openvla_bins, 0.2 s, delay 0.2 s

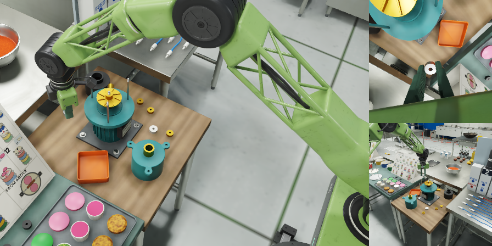R -356 -28 1242, -12 61 78, 46 73 -50, 23. Base. Camera 1190, 12 -61 -78

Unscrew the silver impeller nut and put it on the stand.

120 149 148 125 146 150 0 128 128 128
